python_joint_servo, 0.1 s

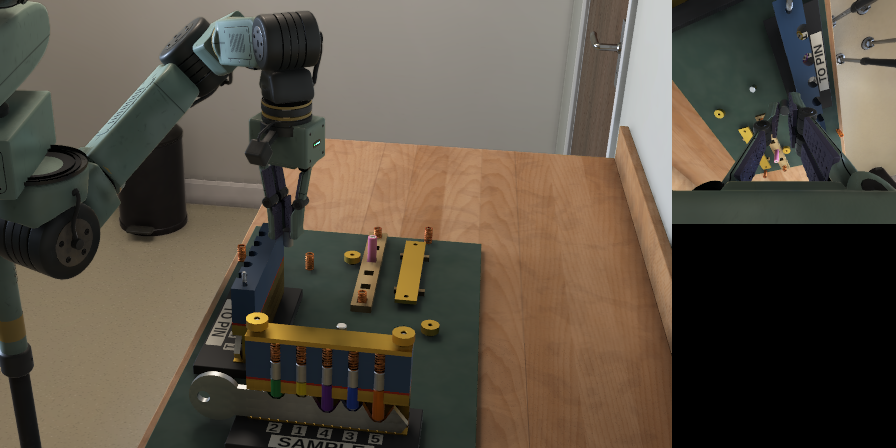R joints -58 117 57 113 51 105 48, 566 -62 179, 1 0 -100, -89 45 0, 11. Torso joints 570. Base. Camera 616 -1220 744, 1 90 -44, 100 0 2
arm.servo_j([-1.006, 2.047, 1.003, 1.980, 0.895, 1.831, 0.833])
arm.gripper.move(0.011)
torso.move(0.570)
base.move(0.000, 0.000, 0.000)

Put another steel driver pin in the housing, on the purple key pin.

arm.servo_j([-0.968, 2.056, 0.936, 2.032, 0.828, 1.835, 0.709])
arm.gripper.move(0.008)
